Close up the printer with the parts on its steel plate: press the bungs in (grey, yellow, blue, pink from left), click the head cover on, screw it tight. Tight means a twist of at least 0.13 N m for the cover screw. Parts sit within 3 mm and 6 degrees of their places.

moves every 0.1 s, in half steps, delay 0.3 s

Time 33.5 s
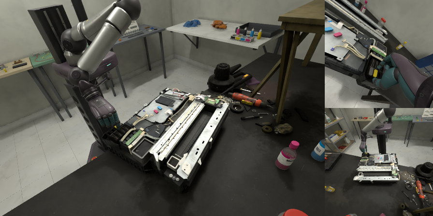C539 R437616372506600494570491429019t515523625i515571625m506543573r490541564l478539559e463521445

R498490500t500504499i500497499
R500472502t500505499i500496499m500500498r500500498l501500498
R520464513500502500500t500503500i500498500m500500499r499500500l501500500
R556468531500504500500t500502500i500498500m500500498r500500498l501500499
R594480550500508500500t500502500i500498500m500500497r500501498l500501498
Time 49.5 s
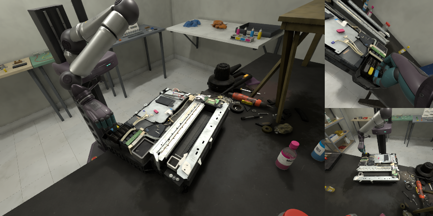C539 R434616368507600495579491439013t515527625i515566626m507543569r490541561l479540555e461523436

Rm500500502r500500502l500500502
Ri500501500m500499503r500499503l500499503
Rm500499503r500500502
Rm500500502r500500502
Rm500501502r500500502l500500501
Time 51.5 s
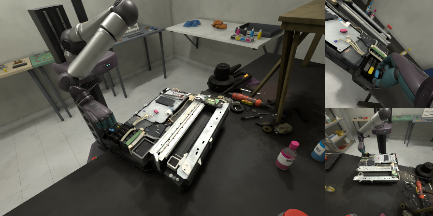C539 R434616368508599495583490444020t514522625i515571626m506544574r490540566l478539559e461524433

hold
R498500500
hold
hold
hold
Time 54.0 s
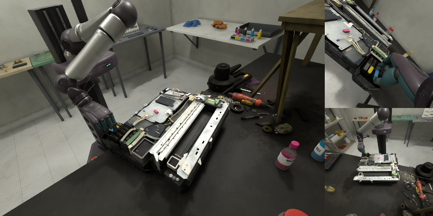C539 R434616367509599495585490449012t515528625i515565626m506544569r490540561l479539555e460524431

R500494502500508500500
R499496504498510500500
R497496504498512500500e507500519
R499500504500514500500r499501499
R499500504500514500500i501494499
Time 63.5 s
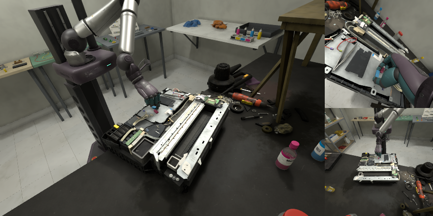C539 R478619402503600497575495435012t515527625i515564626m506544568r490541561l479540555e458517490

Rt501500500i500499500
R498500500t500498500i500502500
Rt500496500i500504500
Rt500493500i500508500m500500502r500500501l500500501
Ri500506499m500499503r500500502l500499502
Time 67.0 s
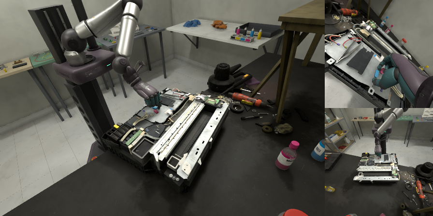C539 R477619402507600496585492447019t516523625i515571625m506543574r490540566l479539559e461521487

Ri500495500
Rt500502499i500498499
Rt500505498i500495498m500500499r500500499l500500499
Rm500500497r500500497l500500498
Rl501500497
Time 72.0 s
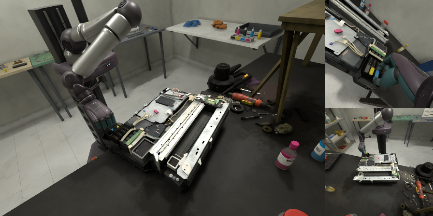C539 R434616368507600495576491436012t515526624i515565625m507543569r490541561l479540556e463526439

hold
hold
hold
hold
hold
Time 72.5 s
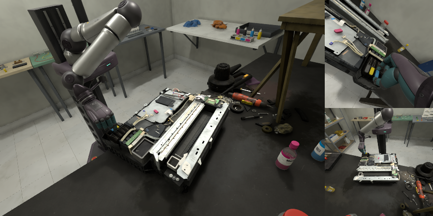C539 R434616368507600495576491436012t515526624i515565625m507543569r490541561l479540556e463526438

hold
hold
hold
hold
R498502500
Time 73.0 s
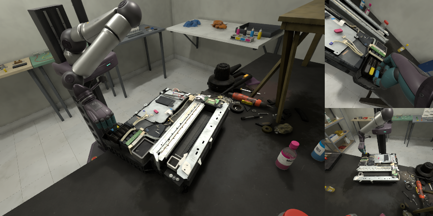C539 R434616368507600495576491436012t515526624i515565625m507543569r490541561l479540556e463526438

hold
hold
hold
hold
hold
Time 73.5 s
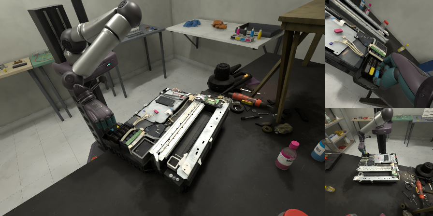C539 R434616368507600495576491436012t515527624i515565625m507543569r490541561l479540556e463526438

hold
R498500502496500497500
R498500502495500495500
hold
R498500500
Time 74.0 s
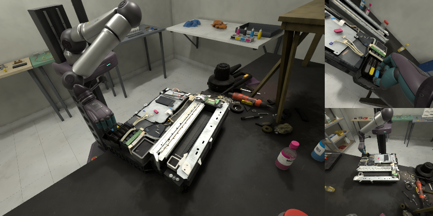C539 R434617368507600495576491436012t515527624i515565625m507543569r490541561l479540556e463526438

hold
R498502500
hold
R498504500
hold
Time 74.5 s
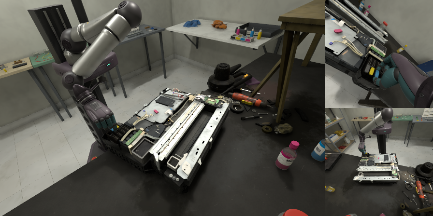C539 R434616368509599492576488436012t515527624i515565625m507543569r490541561l479540556e463526438

hold
hold
hold
hold
hold
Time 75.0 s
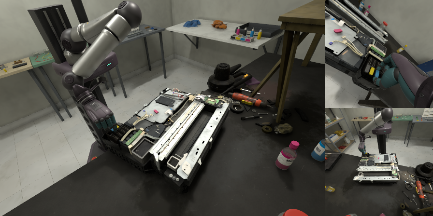C539 R434617368509599492576488436012t515527624i515565625m507543569r490541561l479540556e463527438

R498500500
R498498500
R498498500498500498500
R500498500497500495500
R500500500
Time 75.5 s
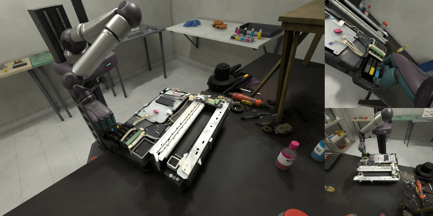C539 R434617368509599492576488436012t515527624i515565625m507543569r490541561l479540556e463527438

hold
hold
hold
hold
hold
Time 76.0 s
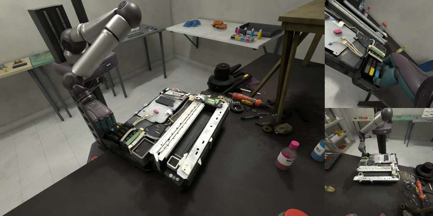C539 R435616368511599491576486436012t515527624i515565625m507543569r490541561l479540556e463527437

hold
hold
R498502502
hold
hold
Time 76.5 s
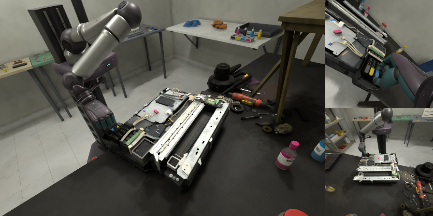C539 R435616368511599491576486436012t515527624i515565625m507543569r490541561l479540556e463527437

hold
R498504500
hold
hold
Rt502504500i501495499r500500499l500500499
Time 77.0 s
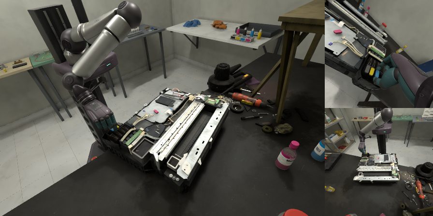C539 R435617368511599491576486436012t514527624i515565625m507543569r490541561l479540556e463527438

hold
hold
hold
hold
hold
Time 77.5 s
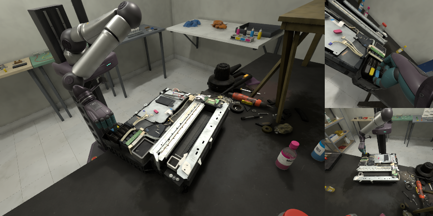C539 R435617368511599491576486436012t515527624i515565625m507543569r490541561l479540555e463527437

R498500502t500504499
R498498502i500496499l500500501
Rt500503500m500500501r500500501
R498498500498500498500
R498498500497500495500
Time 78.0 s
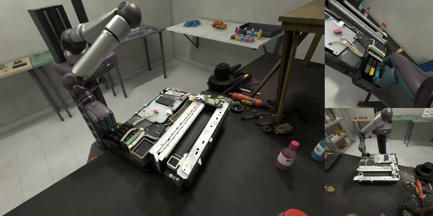C539 R435617368511599491576486436012t515527624i515565625m507543569r490541561l479540555e463527437

R496500499495502493500i501497500m500500501r500500501l500500501
hold
R498502500497500495500i500497500
hold
Rm500500501
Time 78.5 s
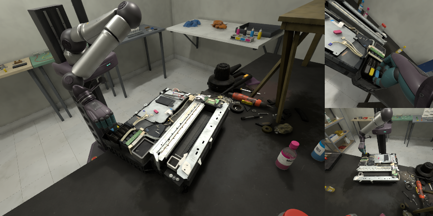C539 R435616368513599489575484436013t515526625i515565625m507543570r491541562l478540556e463527437

hold
Rr500500501
Rl501499501
hold
hold
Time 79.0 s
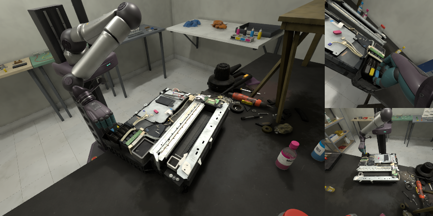C539 R435617368514598488575482436013t515526625i515565626m507543570r490541562l478540556e463527436

hold
hold
hold
hold
hold
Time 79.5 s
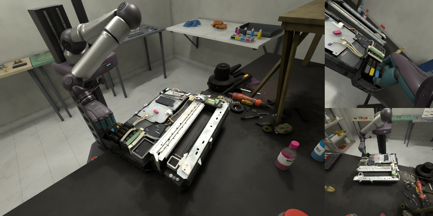C539 R435617368514598488575482436013t515526625i515565626m507543571r491541563l479539557e463527436

hold
hold
hold
hold
hold
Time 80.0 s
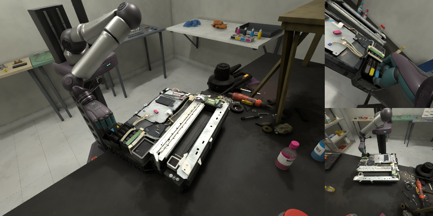C539 R435617368514598488575482436013t515526625i515565626m507543571r491541563l479539557e463527436

Rt500502499
Rt500501500i500499500
Rt500499500i500501500
Rt500498500i500503500
Rt500496500i500505500
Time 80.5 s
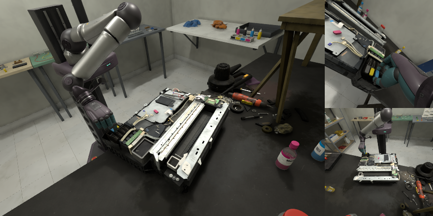C539 R435617368514598488575482436013t515526625i515565626m507543571r491541563l479539557e463527436

Rt500495500i500505500m500500501r500500501l500500501
Rt500498500m500500502r500500502
Rl500500502
Rm500500502
Rt500501500i500499500r499500501
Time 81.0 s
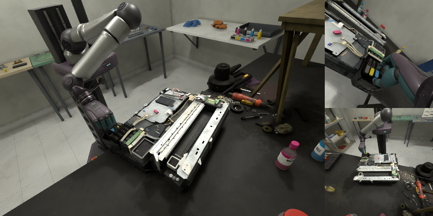C539 R435617368514598488575482436019t515522625i515570626m507543571r491541563l479539558e463527436

hold
hold
R498484502t500501500
R503468505500502500500
R528462516502506502500m499501501
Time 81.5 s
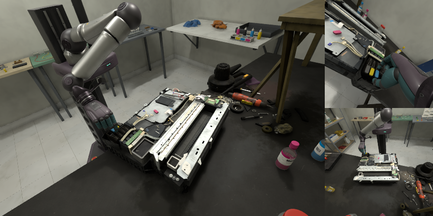C539 R435617368514598488575482436020t515522625i515571626m507543573r490541566l479539559e463527436

R562466532504510503500e509460602
R596478549503512505500
R619488558505516505500
R630494566505518507500
R636498567505520507500
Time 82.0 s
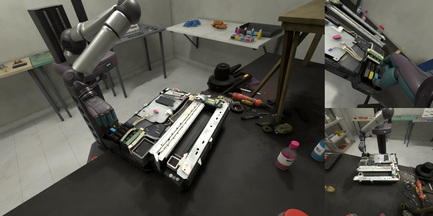C539 R438612370513599489574483434019t515523625i515571626m506544574r490541566l479539559e463523443

R635500571505520507500
R633504572505518505500
R614512574
R593520570502508502500
R559520551
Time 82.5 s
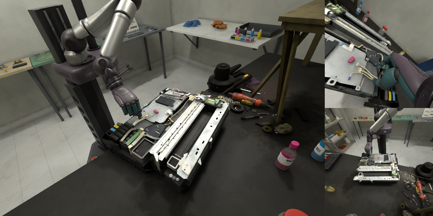C539 R465611383507599492565489425019t515523625i515571626m506544574r490541566l479539559e460513477

hold
hold
R501500504
hold
hold
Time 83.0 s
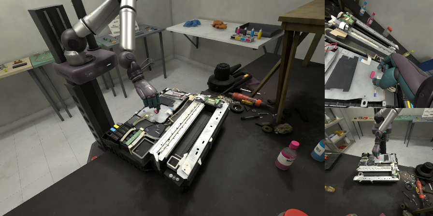C539 R479614394505600493562491422019t515523625i515571626m506544574r490541566l479539559e457512486

hold
hold
hold
hold
hold
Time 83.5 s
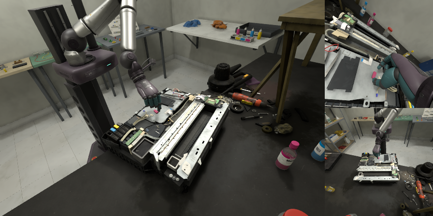C539 R480615394505600493562491422019t515523625i515571626m506544574r490541566l479539559e457512487

R496498497
hold
hold
hold
hold
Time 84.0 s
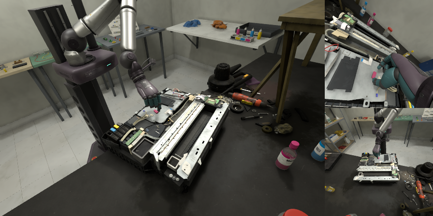C539 R479614394505600493562491422019t515523625i515571626m506544574r490541566l479539559e457512487

R496516501502502500500
R496530501502504498500
R496532501
hold
hold
